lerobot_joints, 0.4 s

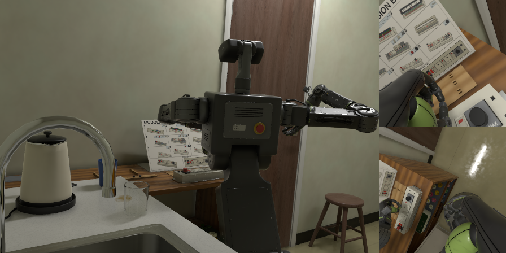R joints 92 120 -70 131 -47 83 -84, 238 -318 331, 8 94 -33, 34 -34 -88, 96, tips 15 -12 123, 21 106 124, 4 106 125, -13 107 122, -28 104 102. L joints 80 8 -101 101 42 -96 114, 457 -27 86, 3 1 -100, -95 -30 -4, 1, tips 18 -34 106, 19 -57 108, 7 -45 63, -10 -43 56, -22 -42 51. Torso joints 452. Base. Camera -1418 559 534, 96 -23 -14, -23 -97 6
{"right_j1.pos": 91.9, "right_j2.pos": 120.4, "right_j3.pos": -69.5, "right_j4.pos": 130.5, "right_j5.pos": -47.4, "right_j6.pos": 82.9, "right_j7.pos": -83.6, "right_grip.pos": 100, "right_thumb_x.pos": 15.0, "right_thumb_y.pos": -12.1, "right_thumb_z.pos": 123.1, "right_index_x.pos": 21.1, "right_index_y.pos": 105.7, "right_index_z.pos": 124.2, "right_middle_x.pos": 4.0, "right_middle_y.pos": 106.4, "right_middle_z.pos": 125.3, "right_ring_x.pos": -12.5, "right_ring_y.pos": 106.7, "right_ring_z.pos": 121.6, "right_little_x.pos": -28.1, "right_little_y.pos": 104.4, "right_little_z.pos": 102.2, "left_j1.pos": 80.3, "left_j2.pos": 8.1, "left_j3.pos": -101.0, "left_j4.pos": 101.2, "left_j5.pos": 42.2, "left_j6.pos": -95.7, "left_j7.pos": 113.8, "left_grip.pos": 1, "left_thumb_x.pos": 17.7, "left_thumb_y.pos": -34.4, "left_thumb_z.pos": 105.9, "left_index_x.pos": 18.9, "left_index_y.pos": -56.7, "left_index_z.pos": 107.9, "left_middle_x.pos": 6.6, "left_middle_y.pos": -44.6, "left_middle_z.pos": 62.8, "left_ring_x.pos": -9.8, "left_ring_y.pos": -43.0, "left_ring_z.pos": 55.7, "left_little_x.pos": -21.8, "left_little_y.pos": -41.8, "left_little_z.pos": 50.5, "t1.pos": 452.4, "forward.pos": 0.0, "left.pos": 0.0, "turn_left.pos": 0.0}

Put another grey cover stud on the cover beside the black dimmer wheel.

{"right_j1.pos": 91.9, "right_j2.pos": 120.3, "right_j3.pos": -69.1, "right_j4.pos": 130.7, "right_j5.pos": -47.3, "right_j6.pos": 83.0, "right_j7.pos": -83.2, "right_grip.pos": 100, "right_thumb_x.pos": 14.9, "right_thumb_y.pos": -12.0, "right_thumb_z.pos": 123.1, "right_index_x.pos": 21.1, "right_index_y.pos": 105.6, "right_index_z.pos": 124.2, "right_middle_x.pos": 3.9, "right_middle_y.pos": 106.3, "right_middle_z.pos": 125.3, "right_ring_x.pos": -12.6, "right_ring_y.pos": 106.7, "right_ring_z.pos": 121.6, "right_little_x.pos": -28.2, "right_little_y.pos": 104.3, "right_little_z.pos": 102.2, "left_j1.pos": 74.1, "left_j2.pos": -2.6, "left_j3.pos": -98.8, "left_j4.pos": 87.0, "left_j5.pos": 36.1, "left_j6.pos": -90.5, "left_j7.pos": 105.1, "left_grip.pos": 0, "left_thumb_x.pos": 18.4, "left_thumb_y.pos": -39.8, "left_thumb_z.pos": 103.5, "left_index_x.pos": 19.7, "left_index_y.pos": -50.7, "left_index_z.pos": 105.3, "left_middle_x.pos": 6.6, "left_middle_y.pos": -44.6, "left_middle_z.pos": 62.7, "left_ring_x.pos": -10.0, "left_ring_y.pos": -43.3, "left_ring_z.pos": 55.6, "left_little_x.pos": -21.1, "left_little_y.pos": -41.0, "left_little_z.pos": 51.2, "t1.pos": 451.6, "forward.pos": 0.0, "left.pos": 0.0, "turn_left.pos": 0.0}
